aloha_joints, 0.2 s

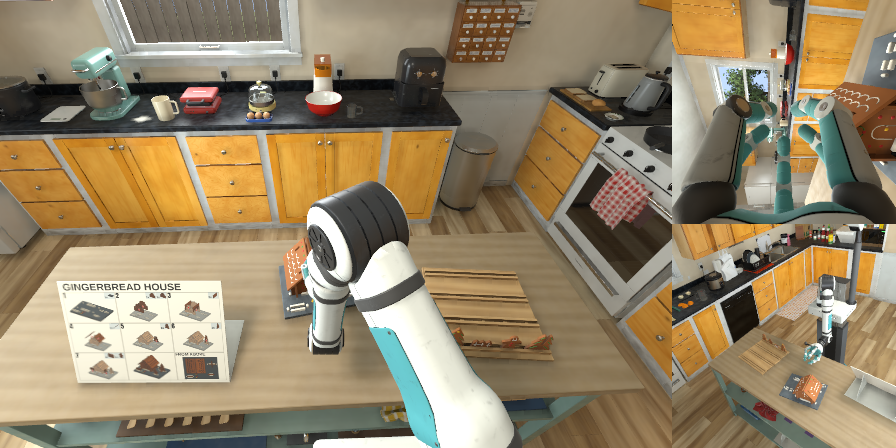R joints -32 46 127 -148 81 47, 623 196 1112, 100 0 -6, -4 77 -64, 38, tips 0 -27 147, 26 -9 147, 16 22 147, -16 22 147, -26 -9 146. Torso joints 843. Base. Camera 25 186 1794, 73 -2 -68, -3 -100 0
[-0.558, 0.806, 2.220, -2.575, 1.412, 0.818, 0.24, 0.000, -0.027, 0.147, 0.026, -0.009, 0.147, 0.016, 0.022, 0.147, -0.016, 0.022, 0.147, -0.026, -0.009, 0.146, 0.843, 0.000, 0.000, 0.000]

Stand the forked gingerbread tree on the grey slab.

[-0.558, 0.806, 2.220, -2.575, 1.413, 0.818, 0.61, 0.000, -0.062, 0.153, 0.075, -0.025, 0.150, 0.037, 0.051, 0.153, -0.037, 0.051, 0.153, -0.068, -0.022, 0.151, 0.843, 0.000, 0.000, 0.000]
